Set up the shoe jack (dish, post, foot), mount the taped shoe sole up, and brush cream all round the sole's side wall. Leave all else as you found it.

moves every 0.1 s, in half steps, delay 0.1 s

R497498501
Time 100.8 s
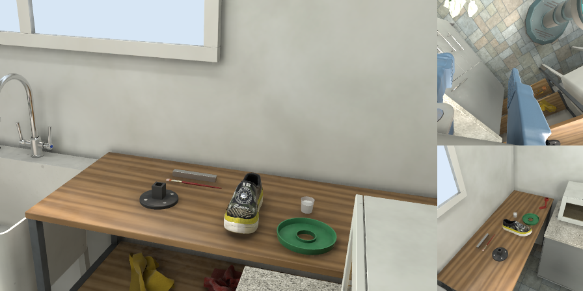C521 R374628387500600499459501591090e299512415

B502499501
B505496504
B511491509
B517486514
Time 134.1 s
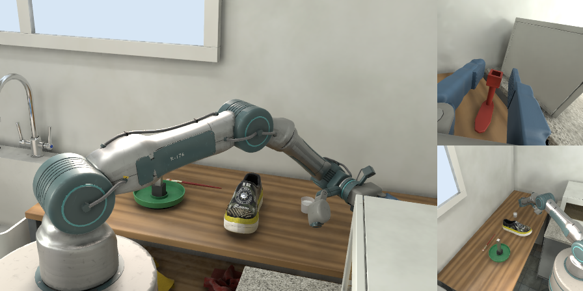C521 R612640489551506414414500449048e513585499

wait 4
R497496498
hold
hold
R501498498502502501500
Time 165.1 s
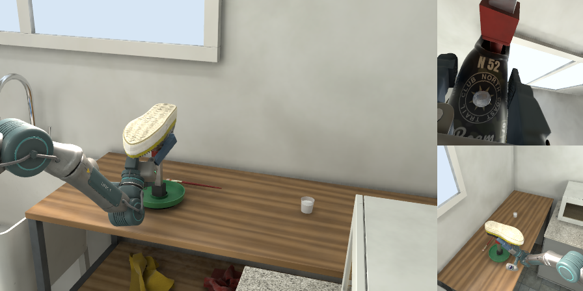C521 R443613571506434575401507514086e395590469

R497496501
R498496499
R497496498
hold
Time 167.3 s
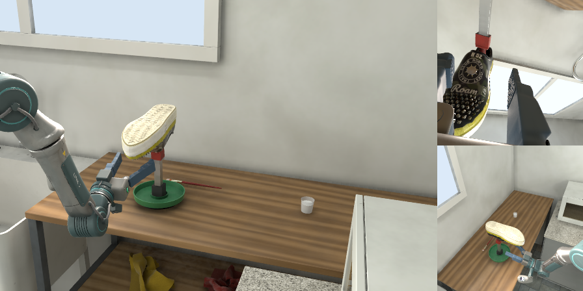C521 R427629556513472595401501513090e392562463

R392494524
R400478515
R412456504
R447428483
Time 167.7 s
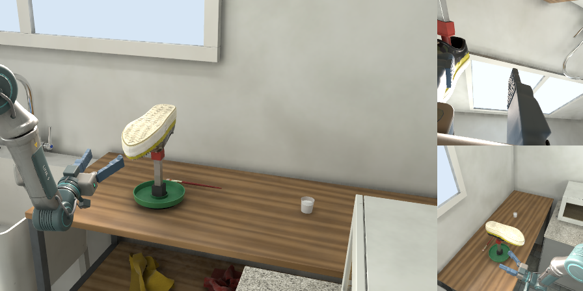C521 R404628560513472595401501513090e379557470

R484408466
R507398455
R514398455
R515398457
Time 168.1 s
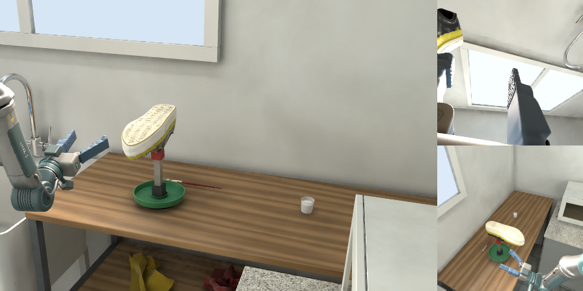C521 R398610554512472595401501513090e372541462

R515398457
R522400457
R529402462
R545408467
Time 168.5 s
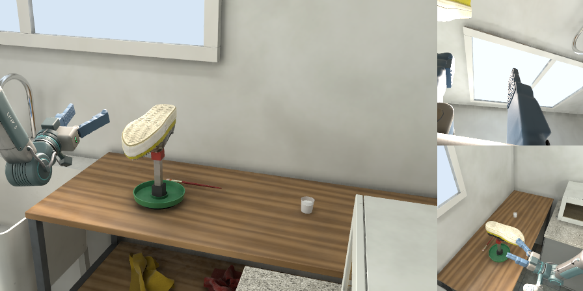C521 R402589545512472595401501513090e368524445

R561418475
R580438486
R590460500502500501500
R578482507
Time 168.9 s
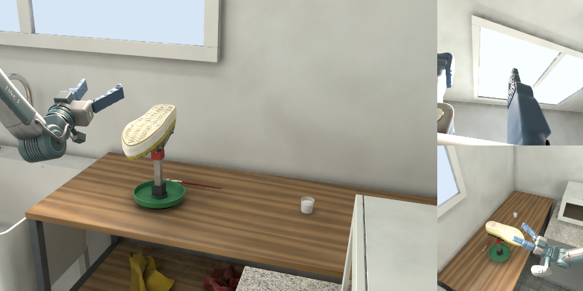C521 R415571540512472595401502513090e368517433

R555492506
R525494502
R506496499
hold
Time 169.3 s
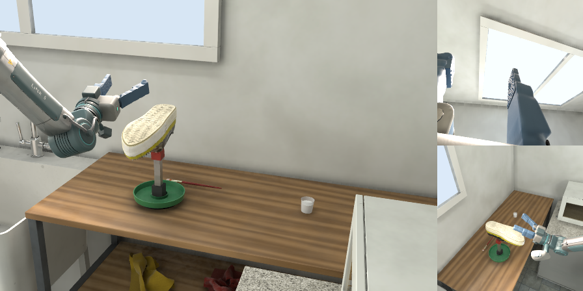C521 R429569542512472595401501512090e374520434

hold
hold
hold
B501499500
B505495500
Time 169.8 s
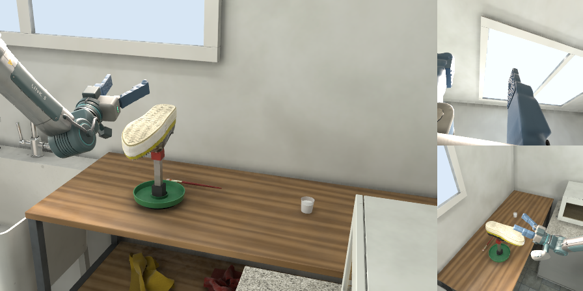C521 R429569542512472595401501513090e374520434

B512489500
B520483500
B527477500
B533472500
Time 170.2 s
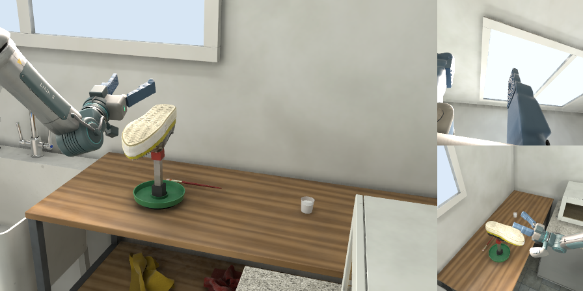C521 R436569545512472595401501513090e384520438

R499496497 B538467501
B543463501
B546460500
B549457500
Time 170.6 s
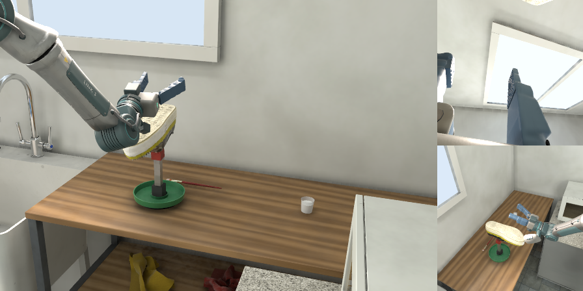C521 R457569554512472595401501513090e406520447

B551456500
B552455500
B552455500
B550456501
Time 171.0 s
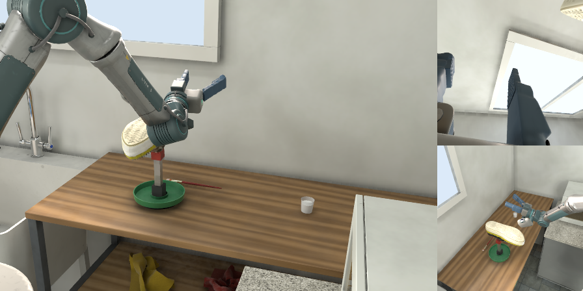C521 R481569564512472595401501513090e426520456

B547459501
B544462500
B540465500
B535470500
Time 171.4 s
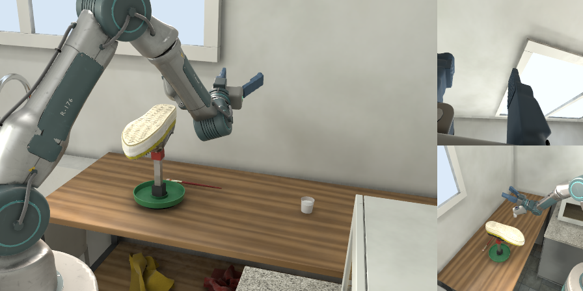C521 R509569576512471595401501513090e457520469

B529475500
B523481500
B515487500
B508493500
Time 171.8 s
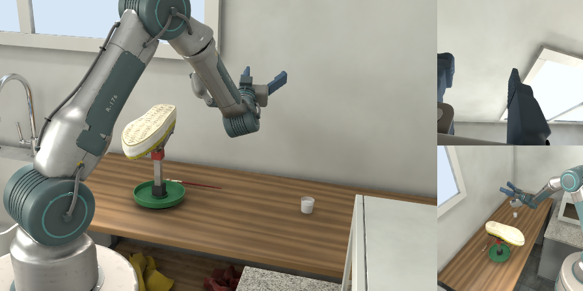C521 R522569582512471595401501512090e467520473

hold
hold
hold
hold
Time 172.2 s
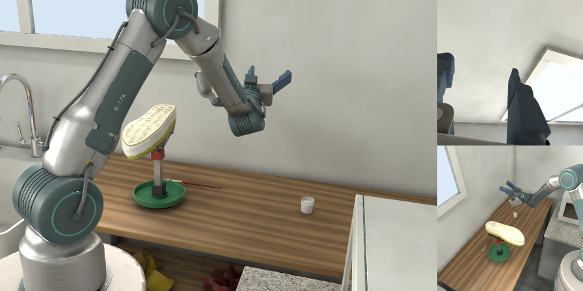C521 R524569583512471595401501512090e470520474

hold
hold
hold
R489514502498498503460
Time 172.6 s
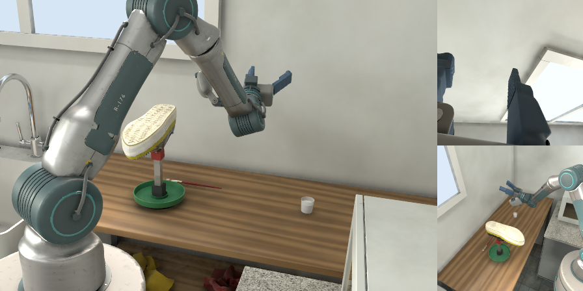C521 R525569583512471595401501513090e470520474

R481534507495496508460
R471560515487494520460
R463580521480494535500
R460586522478494545460
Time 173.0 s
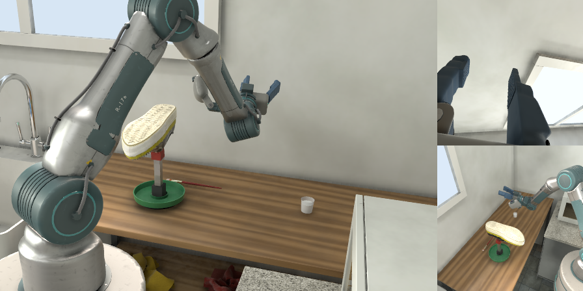C521 R521580585511480597401490509058e470521477

R460584518477494552460
R463580517475496555465
R465578518474500557500
R465580518475504555500
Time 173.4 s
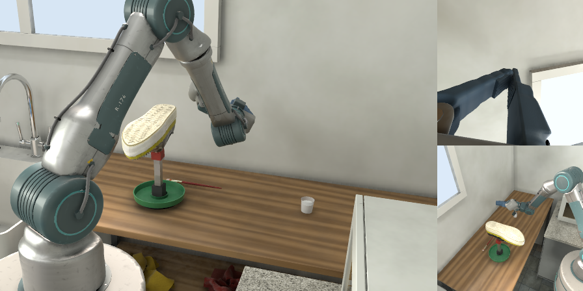C521 R513598590512502599412454511000e468522480

R463582517475506555500
R462582516473508554500
R462582516474512552500
R462584516474516552500
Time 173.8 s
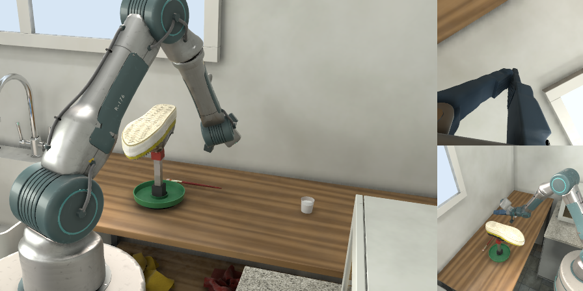C521 R505617594511527596438426528000e465523485

R463586517474518552500
R463586517473522549500
R459588516473524547500
R457590515473524542500
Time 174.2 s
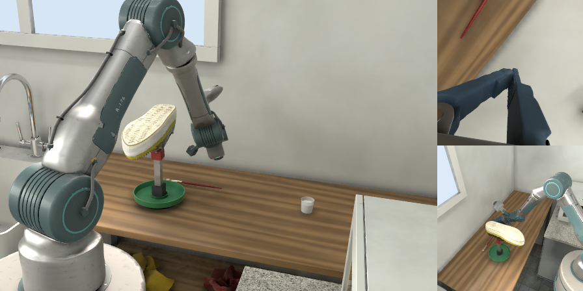C521 R497636598510550586475417550000e463528492

R459592516475524536500
R464592515480518528500
R468588513485510516500
R480568506490504508500
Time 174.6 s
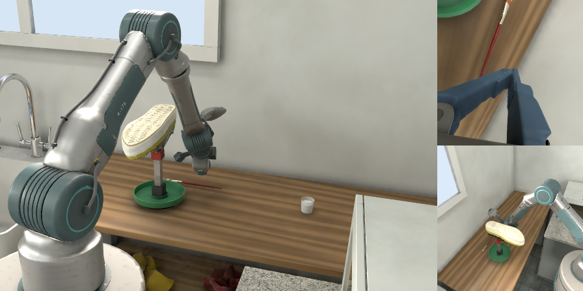C521 R489657602508566575504425566000e461536502

R490544501
R497520498
R499504497
hold
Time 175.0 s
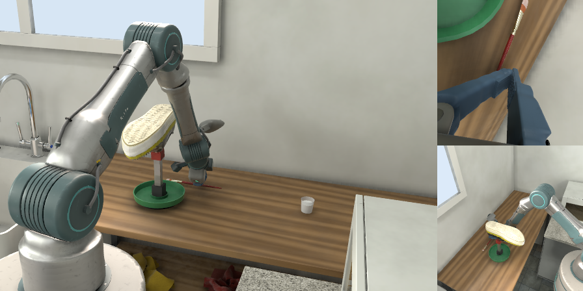C521 R487666603507568573506427568000e461543508

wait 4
R501498498
hold
hold
hold
R501506498500502500500
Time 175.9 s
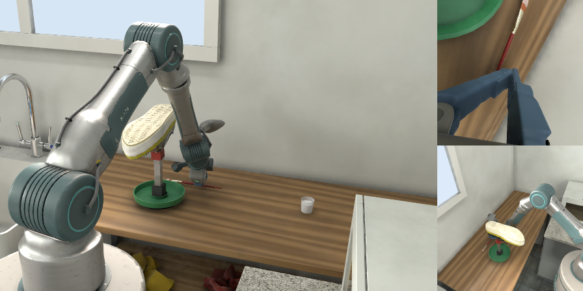C521 R487666603507568573506427568000e462543508

R504516498
R504526498500502500500
R505530496
R502524497502502501500
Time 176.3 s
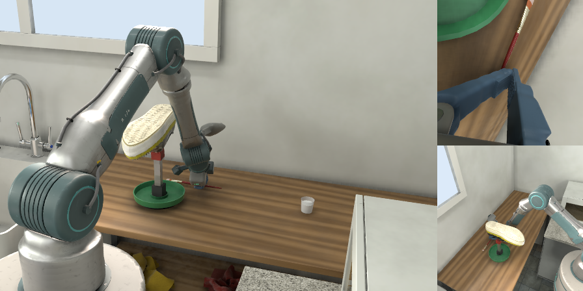C521 R488671603508568572507427568000e463547510

R500514496
R499504497
hold
hold
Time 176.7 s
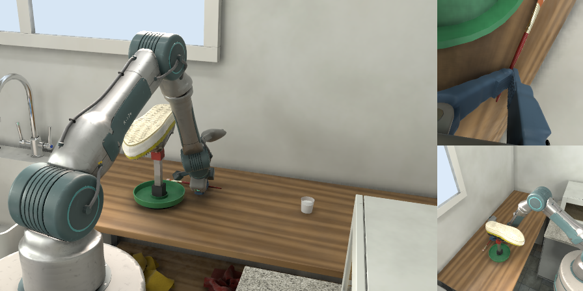C521 R489674603508568573508427568000e463548511

hold
hold
hold
hold
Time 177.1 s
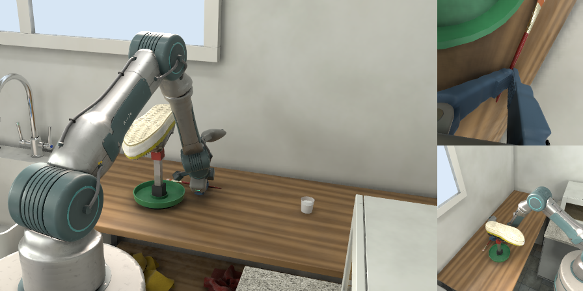C521 R489674603508568573508427568000e463548511

hold
hold
hold
R499500497
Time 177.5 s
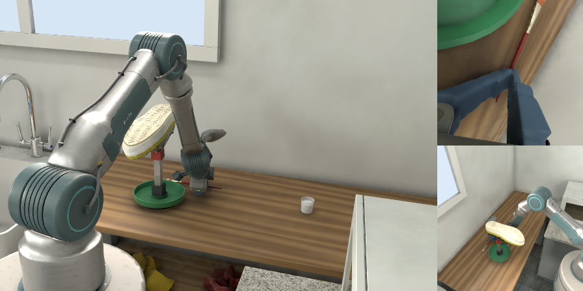C521 R489674603508568573508427568000e463548511

R498502499500498500500
R498502503499494497500
R498502511499490497500
R496502521500484500500
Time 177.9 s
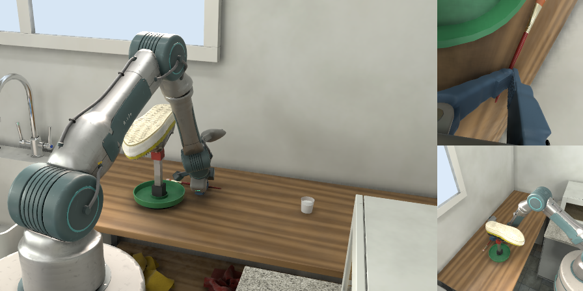C521 R489674603507568573506427568000e464549511

R498502537500486500500
R498502551
R496504559502494501500
R494504555502488501500
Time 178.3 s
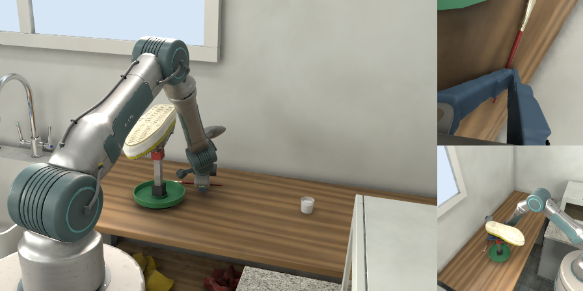C521 R488673610501569573500427569000e465552513

R494502546500480500500
R491500540500474500500
R490500534503470499500
R488500530503468499500
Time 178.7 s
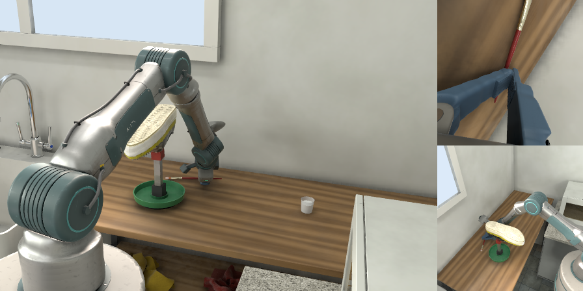C521 R487673620491569572491428568000e466559516

R486500529502468501500
R485500528502470501500
R485500519502478501500
R491498511500486500500
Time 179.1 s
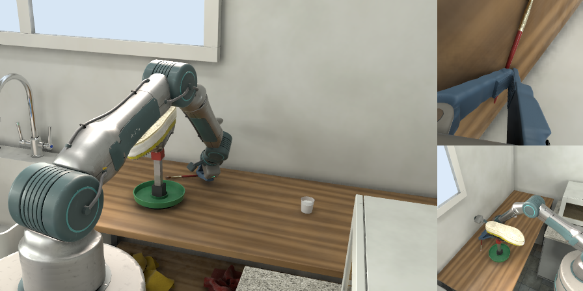C521 R484674627474569568475427564000e470567518

R494498506501492498500
hold
R497498498502500501500
hold
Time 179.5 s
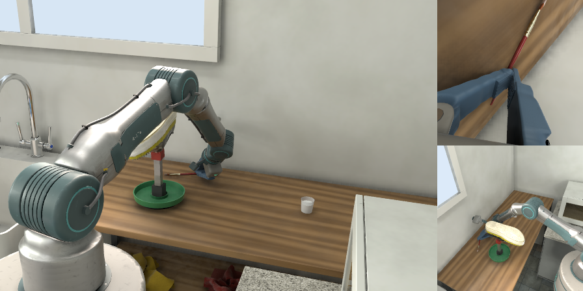C521 R483674629470569566470427562000e470570519

R498498499
hold
hold
R499500497
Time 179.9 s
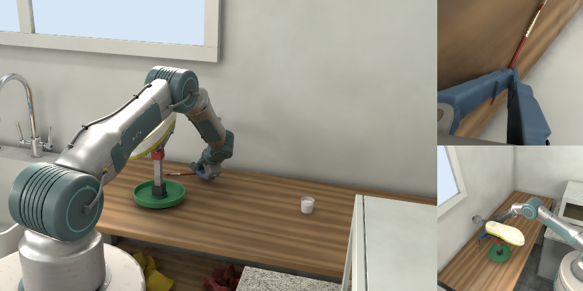C521 R483674629470568566471427562000e470570519

R499500497500496500500
R500500493501494503500
R502502489501486503500
R505502484502476501500
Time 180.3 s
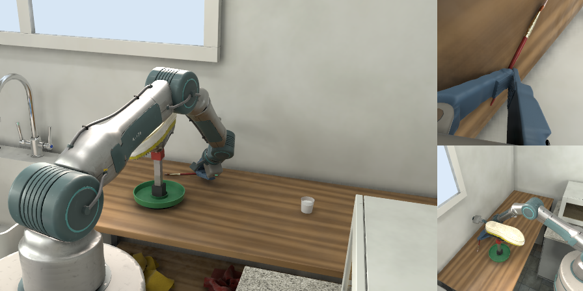C521 R483674628468568566470427561000e471571519

R511500476500472500500
R515502469500474500500
R526502459500480500500
R534500450
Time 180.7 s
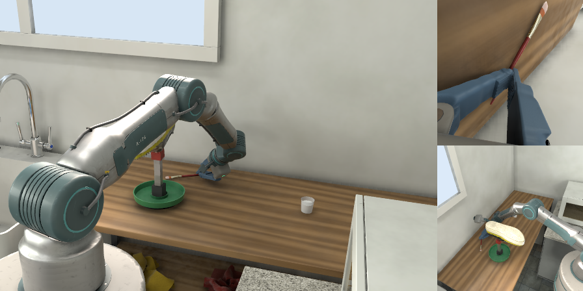C521 R485674624456568559460427555000e476575518

R540500440
R541500439
R541500439
R540500440
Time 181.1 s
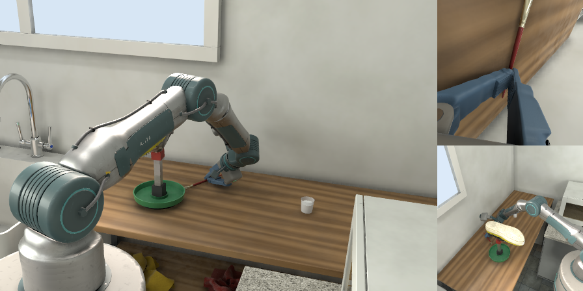C521 R494674613454568557457426552000e482572513

R539502442
R541502443
R542502441
R541502439
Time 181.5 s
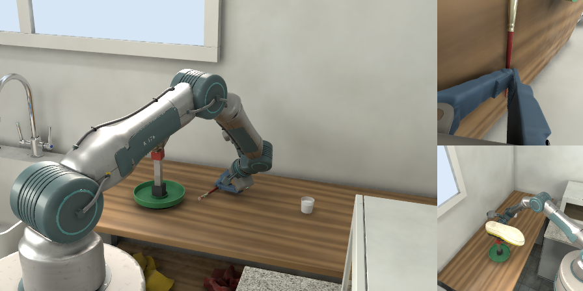C521 R503674601454567558457426552000e488569507

R540500440
R540502440
R539502442
R540502440
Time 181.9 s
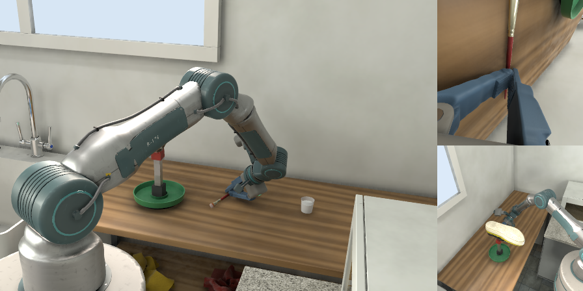C521 R512674589454567557457426552000e493567501

R540502440
R540502440
R538502444
R538502444498506499500
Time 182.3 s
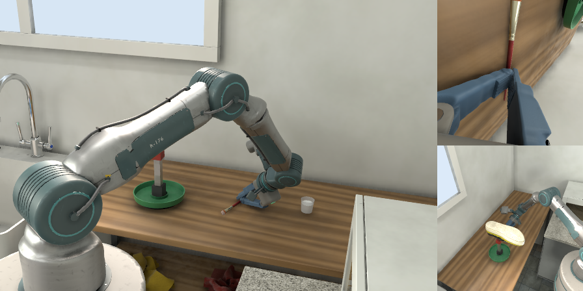C521 R521674577454568557457426552000e499565494

R532502449498516499500
R526502455497526501500
R521500459497532501500
R518502460500536500500
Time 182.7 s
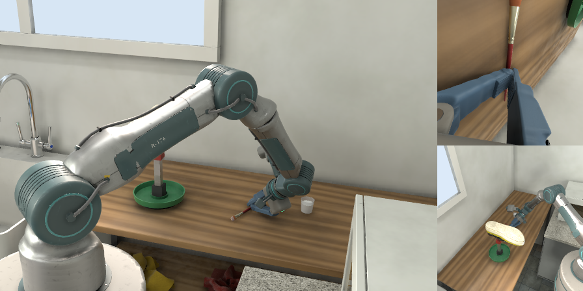C521 R528674567460568562463426557000e502561488

R516502456498536499500
R512502455496536500500
R509502456497536501500
R507504455497536501500
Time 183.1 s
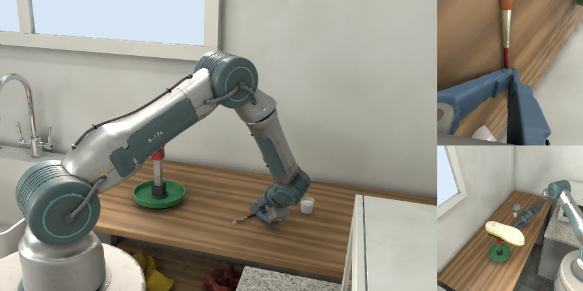C521 R532674559477567570479426564000e501553482

R503502454497536501500
R500502455497538501500
R497502456497538501500
R495502456497536501500
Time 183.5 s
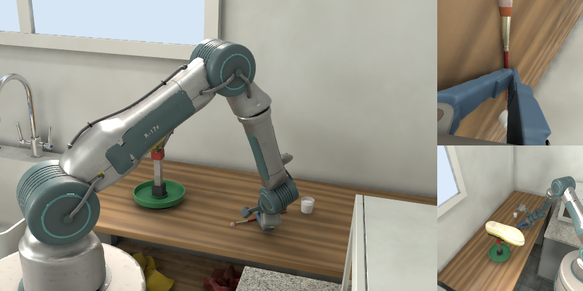C521 R534674550496567574497426567000e499546478

R492502457497536501500
R487502456498536499500
R486502458497536501500
R484502459497536501500
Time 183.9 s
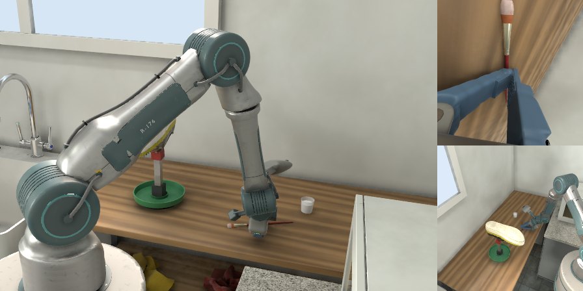C521 R533674541515567572515426566000e496541476

R481502462497534501500
R480502464497532501500
R485500471497526501500
R488502481497518501500
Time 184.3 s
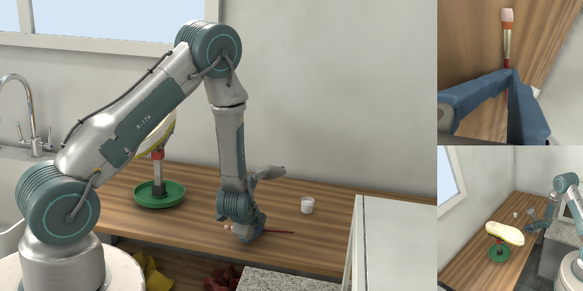C521 R530674534533567566531426560000e492538478

R492502490497510501500
hold
hold
hold
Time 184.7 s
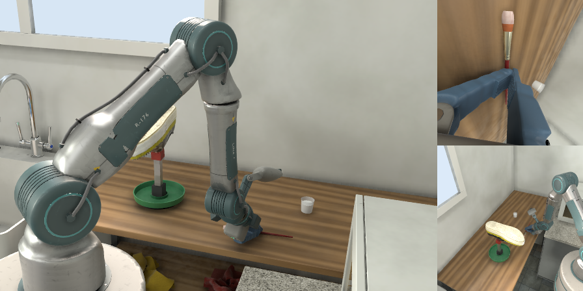C521 R529674532538568563536427558000e490537479

hold
hold
R493500496500504500500
R493500493500508500500
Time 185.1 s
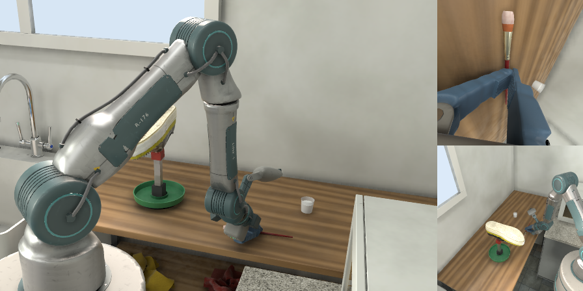C521 R529674531538568563536427558000e490537479

R490500489497514501500
R488500485497522501500
R484500480499530502500
R482500479499532502500
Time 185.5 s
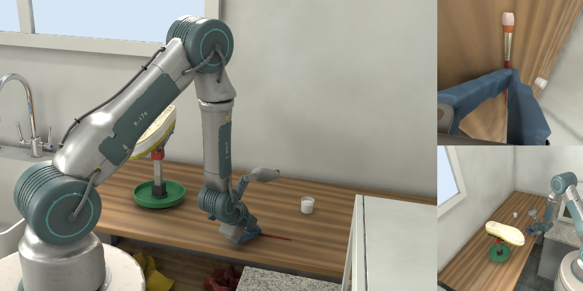C521 R528674530544568558541427554000e487536481

R482502479498534499500
R482500479498536499500
R478500479497536501500
R477502481497534501500
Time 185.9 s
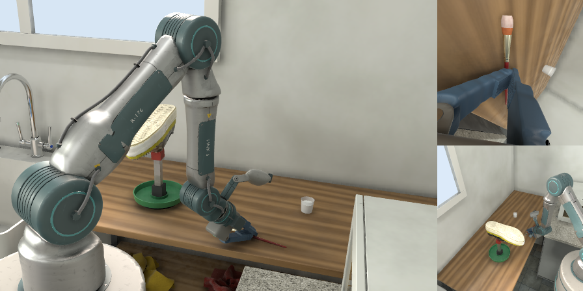C521 R525674526557568546553427542000e481536488

R477500483498534499500
R475500484498536499500
R474500486500536500500
R474502488499534502500
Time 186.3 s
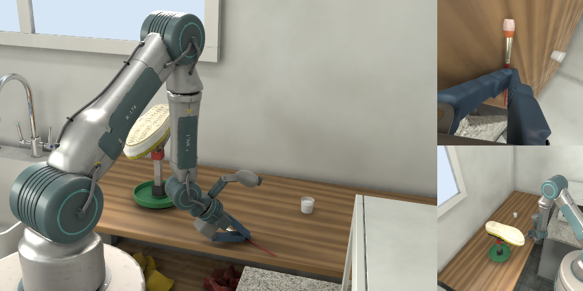C521 R521674522567568530562427528000e472536495

R471502489497530501500
R464500489500526500500
R454500490500518500500
R447502490499510502500
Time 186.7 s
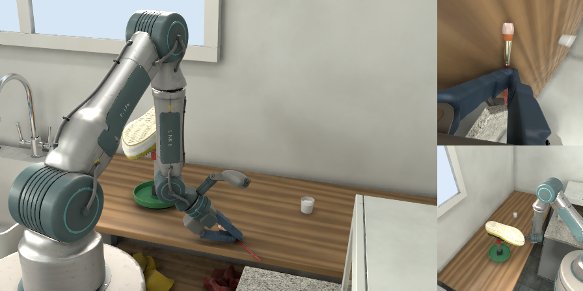C521 R515674520572568514566426513000e464536501

R453500492
R465500495
R482500495
hold
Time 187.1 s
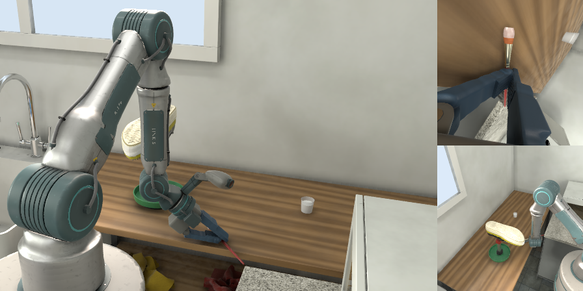C521 R506674518573568511567427511000e456536504

R498500499
hold
R498498499500500500500
R499490497
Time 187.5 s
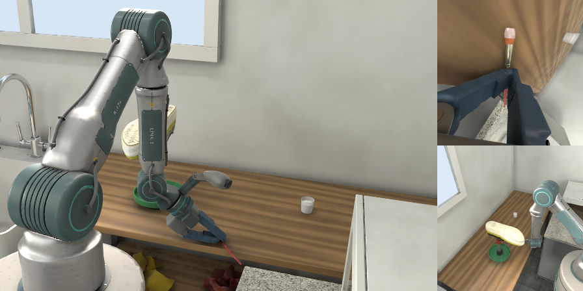C521 R505674518572568511567427511000e456535504

R501480498
R505468492499500509500
R509460478497498519500
R513466468493494533500
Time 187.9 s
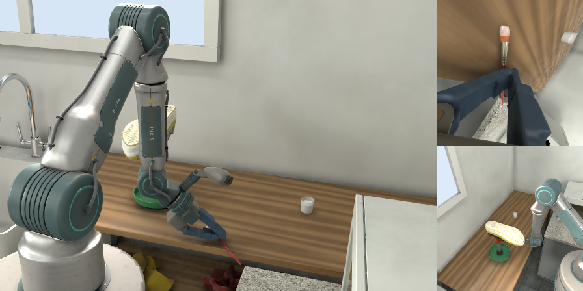C521 R506670518571570510569429511000e456531500

R510482469492488547500
R508490477498482551500
R505492477507478552500
R502492482509480541500
